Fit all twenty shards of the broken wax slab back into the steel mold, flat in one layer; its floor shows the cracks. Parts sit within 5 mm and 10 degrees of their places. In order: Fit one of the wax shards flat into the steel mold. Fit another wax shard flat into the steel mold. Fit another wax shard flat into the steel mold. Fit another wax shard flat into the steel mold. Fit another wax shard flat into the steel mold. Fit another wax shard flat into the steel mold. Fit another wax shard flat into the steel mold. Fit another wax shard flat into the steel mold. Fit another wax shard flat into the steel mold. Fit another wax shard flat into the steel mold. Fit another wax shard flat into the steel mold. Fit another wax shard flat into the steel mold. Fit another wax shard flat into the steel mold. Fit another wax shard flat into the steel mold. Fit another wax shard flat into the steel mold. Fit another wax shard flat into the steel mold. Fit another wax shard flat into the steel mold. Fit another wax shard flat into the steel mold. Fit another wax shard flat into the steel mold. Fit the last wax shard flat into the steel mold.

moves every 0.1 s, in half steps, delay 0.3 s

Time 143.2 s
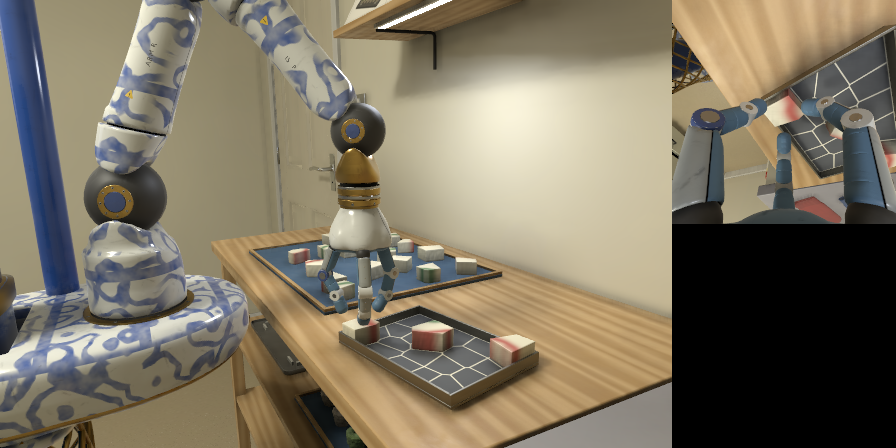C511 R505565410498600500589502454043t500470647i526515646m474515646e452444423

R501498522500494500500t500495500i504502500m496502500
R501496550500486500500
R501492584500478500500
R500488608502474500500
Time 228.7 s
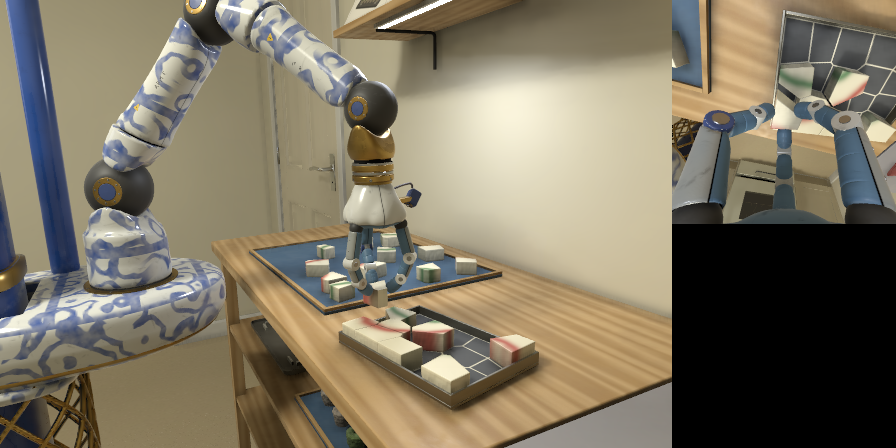C511 R512559416500600501521500402025t500480646i518511647m483511646e453454452

R500520502494490502500
R500514502
R500508500
R500504500
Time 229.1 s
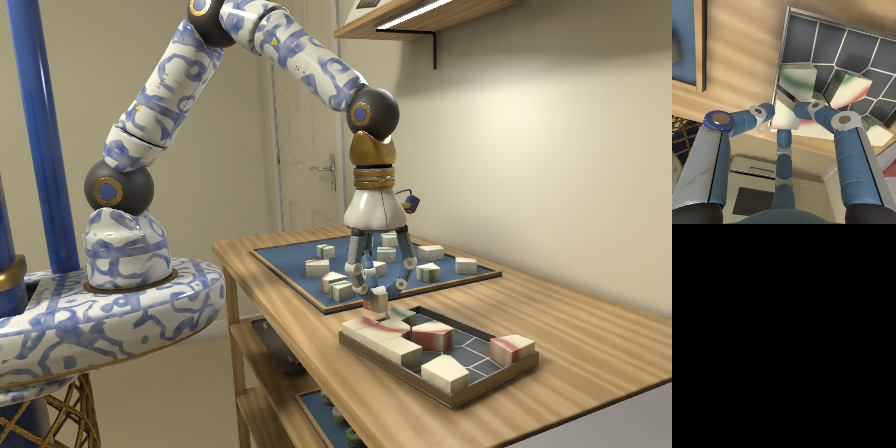C511 R512562416499600497527498404025t500480646i518511647m482510646e454455453

hold
hold
R500500500
R500502500502498500500
R500506500
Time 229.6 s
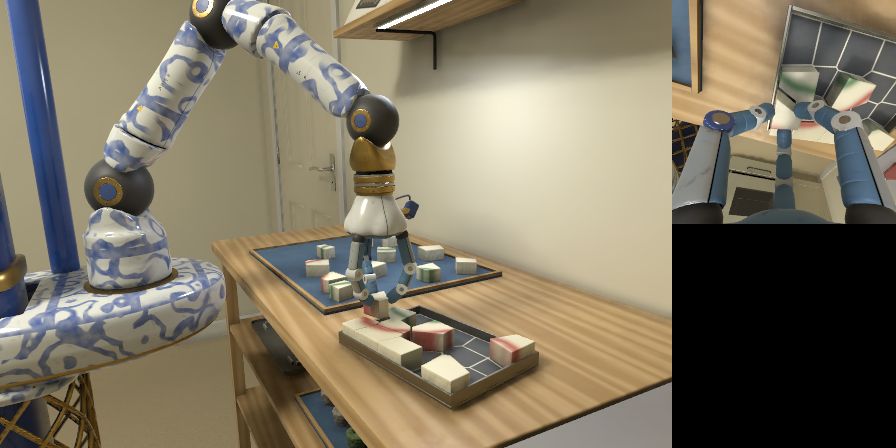C511 R512563416499600497528497404025t500480646i518511647m482510646e455455453

R500510500
R500514500498500498500i492495496m508498496
R500518498494500498500
R500518498
R502514500498500498500
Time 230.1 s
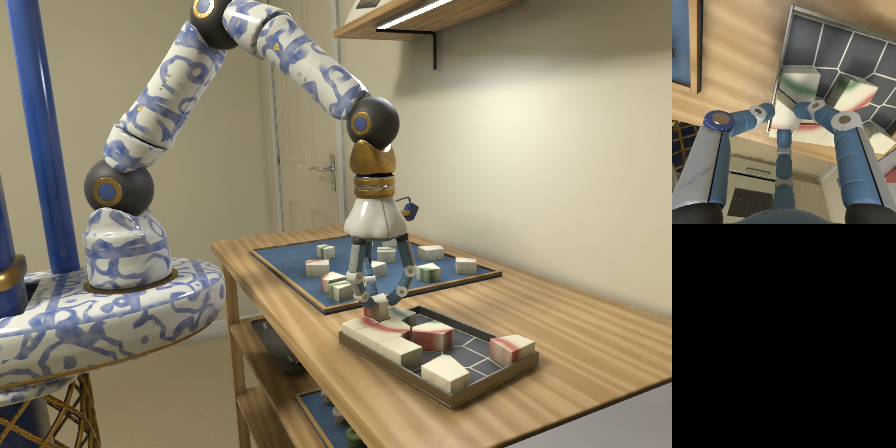C511 R512565416499600498528498404025t500480646i518511647m482510646e455456453

R500508500t500503499i493497497m506498498
Rt500502499i494497497m505499499
hold
hold
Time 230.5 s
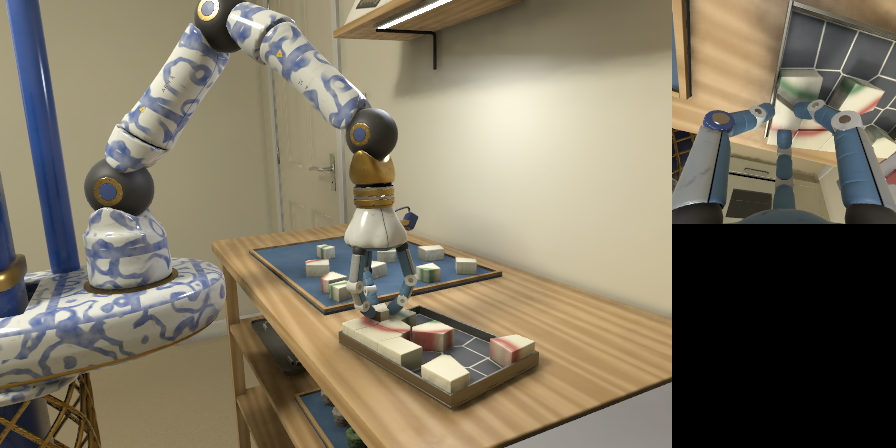C511 R512568416500600495528495404024t500480646i518510646m483511646e456457454

Rt500501500i497499499m503499499
Rt500501500i500500501m500500499
Rt500499500i501500500m499501500
Rt500498500i501501500m499501500
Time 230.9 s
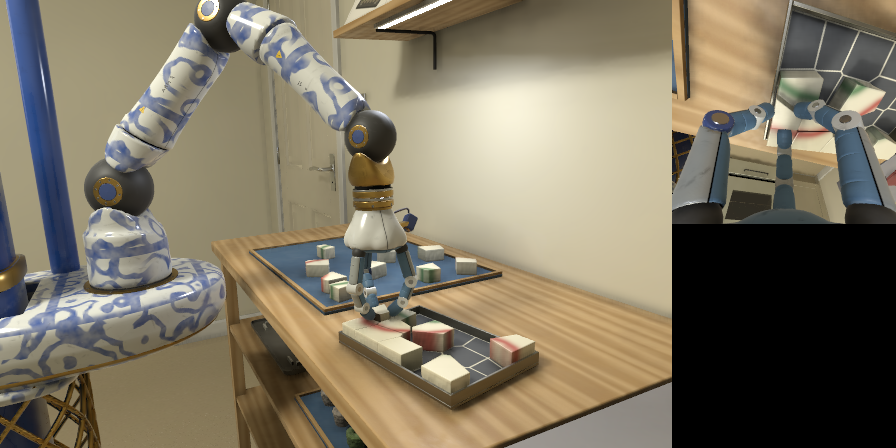C511 R512569416501600495528495404025t500480646i518510646m482511646e456457453

Rt500497500i502501500m498501500
Ri502501500m498501500
Ri503502500m499501500
hold
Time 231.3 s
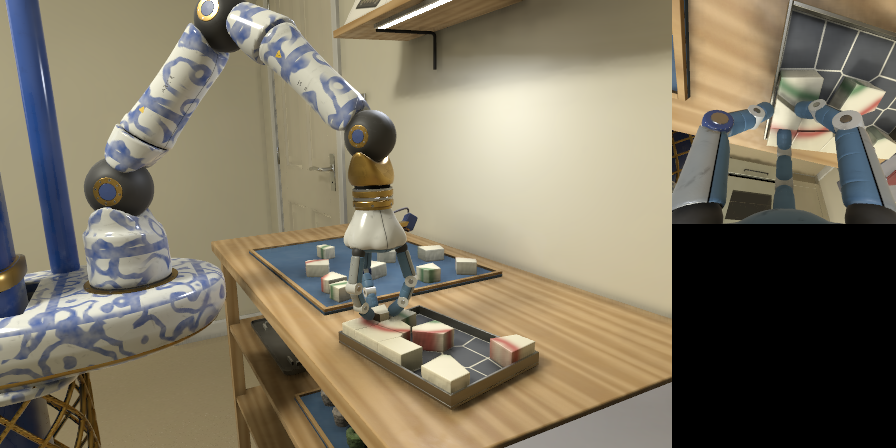C511 R512569416501600495528495404028t500478646i520511647m481512646e456457453

R500498500i501501500
R500494500
R500488500t500499500
R500480500m499500500
R500482500t500499500
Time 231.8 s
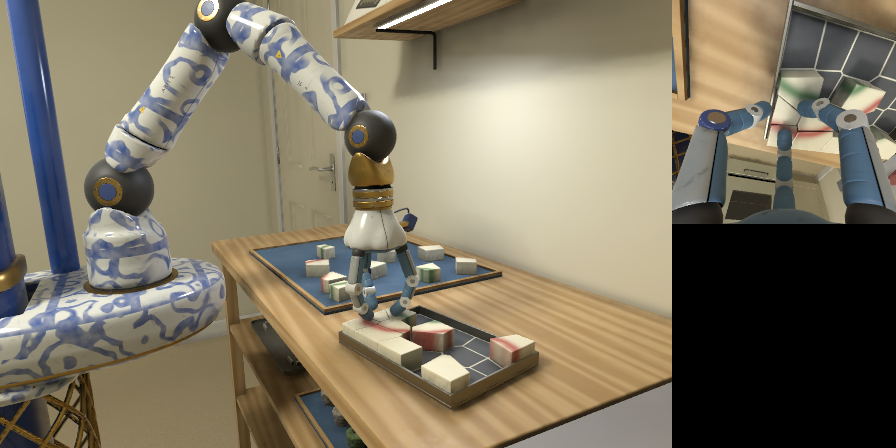C511 R512568416501600495528495404033t500476647i522513646m480513646e456457453

R500490500t500499500
Rm499500500
hold
hold
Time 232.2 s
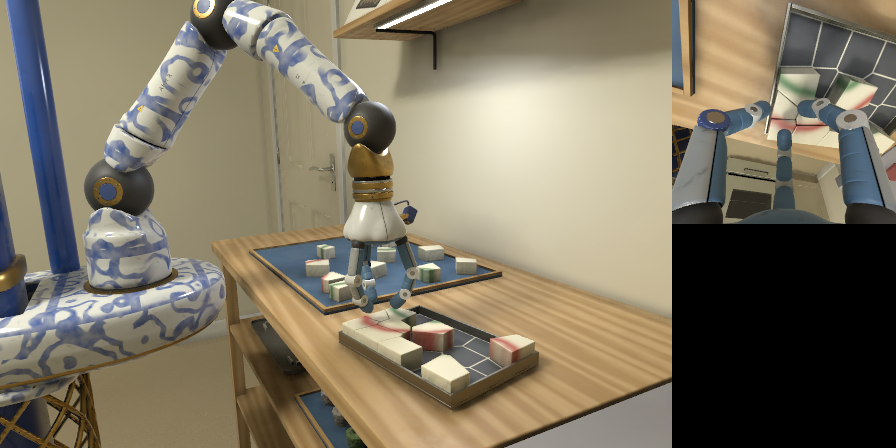C511 R512566416501600495528495404033t500475647i522513646m479513646e455455454

R501498524500498500500t500494500i505503500m495503500
R501496550500494500500
R503492586500490502500
R504490610502486502500
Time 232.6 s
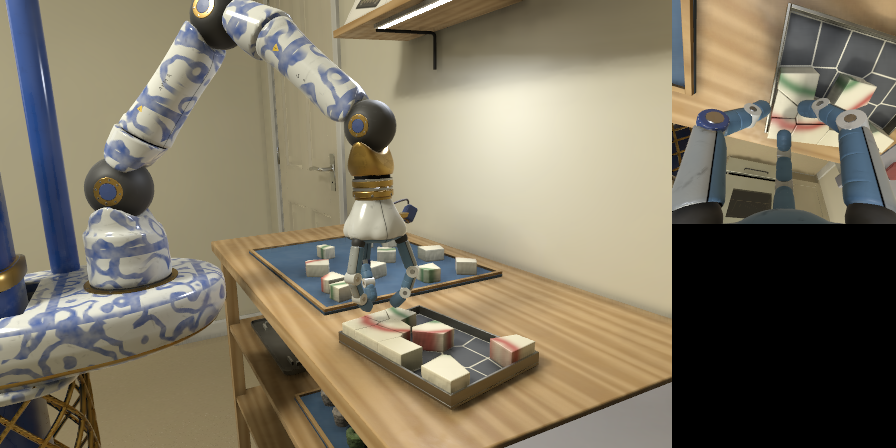C511 R512565416501600495528495404035t500474647i522513646m478513646e455455454

R505488624502484502500
R504488630502484500500
R504492632502486500500
R504496632502484502500
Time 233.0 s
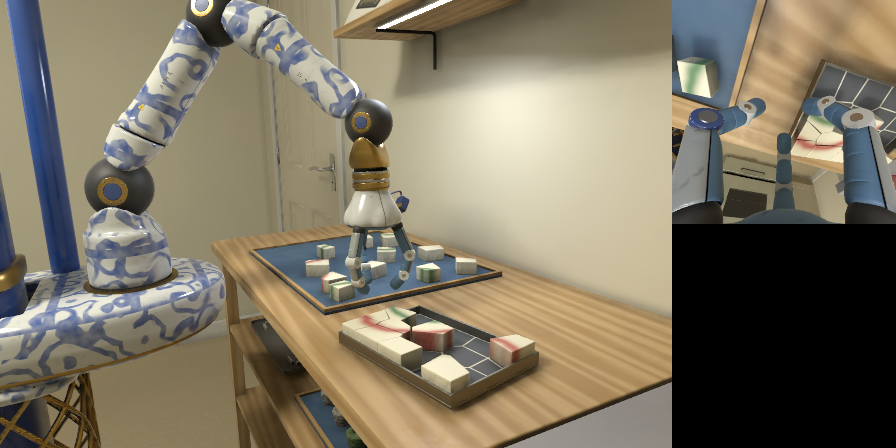C511 R513563435500600496536496407046t500469647i527515646m474515646e451453460

R504498632502484502500e493506550
R504500632504484500500e495508550
R504500632504484500500
R504500630504484500500
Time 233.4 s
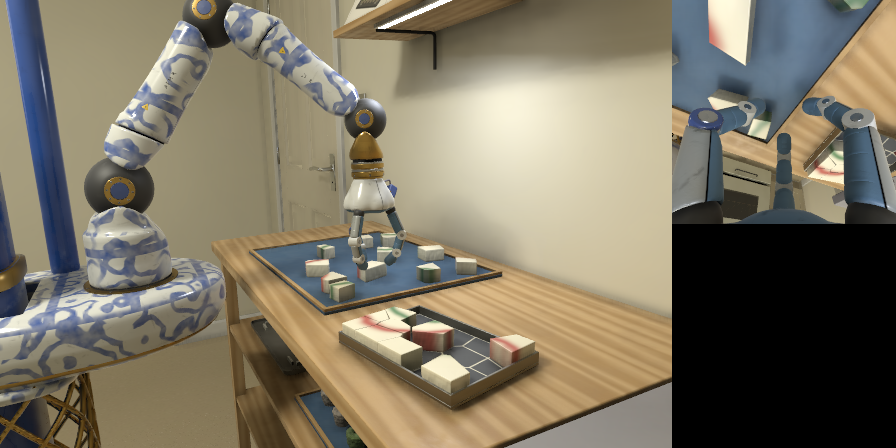C511 R513562459500600496545496411046t500469647i527516647m473516646e447452470

R504500630502484500500
R504500630502484500500
R504502632504484500500
R504504632504484500500
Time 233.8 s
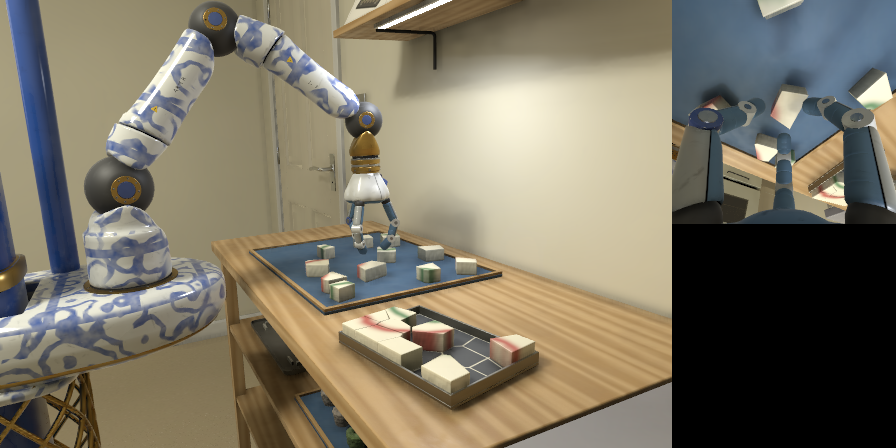C511 R514562490500600498556498417046t500469647i527516647m473516646e447454480

R504508632502484500500
R504510628502486500500
R505512624504486500500
R503514616504486500500
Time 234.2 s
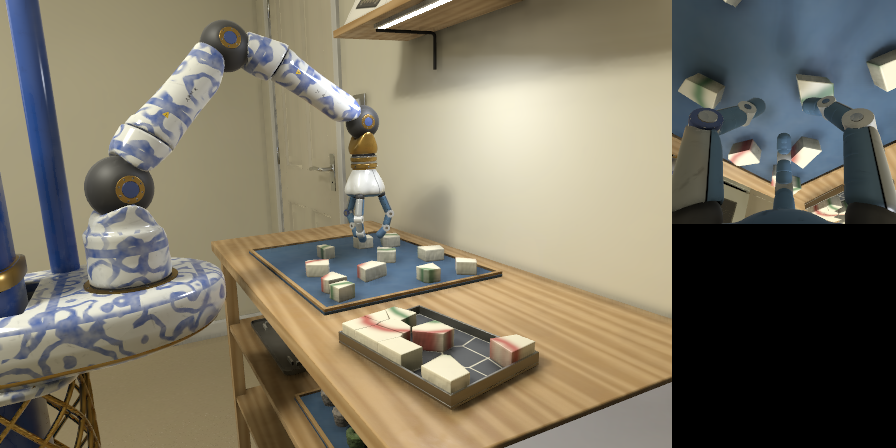C511 R515562514500600499564499424046t500469647i527516647m473516646e448460491

R503512588504488498500
R502508560502492498500
R500502530
hold
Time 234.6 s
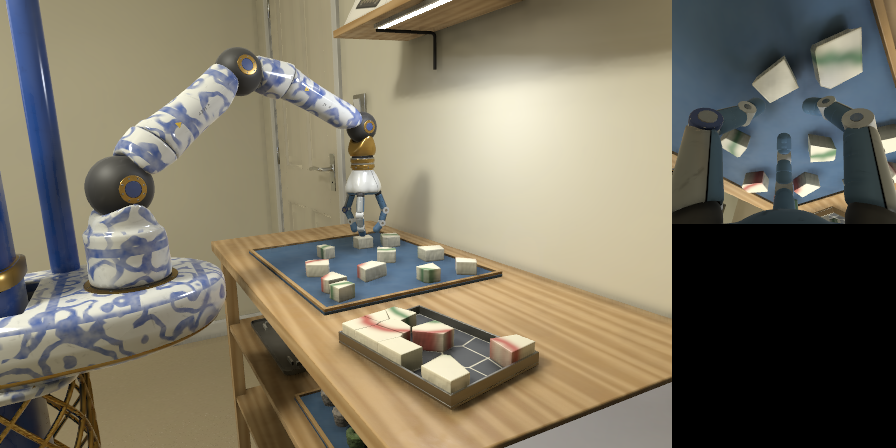C511 R515565543499600500573501431046t500469647i527516647m473516646e452470502

hold
hold
hold
R502506498
